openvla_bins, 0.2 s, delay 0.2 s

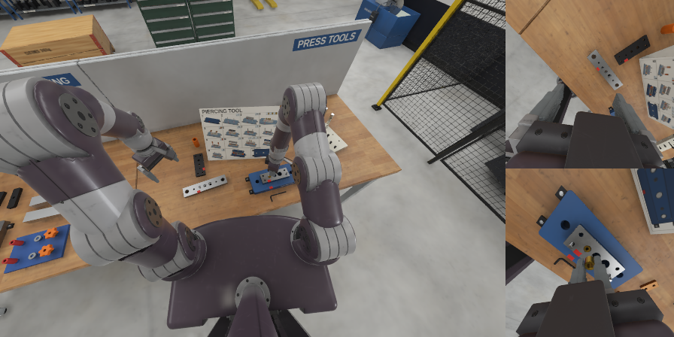R 104 17 869, -1 51 86, 31 -82 49, 18. L -331 0 637, 0 50 87, 50 -75 43, 94. Base. Camera 863, 0 -50 -86

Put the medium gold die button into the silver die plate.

129 128 130 128 127 127 1 128 128 128 128 128 128 255 128 128 128
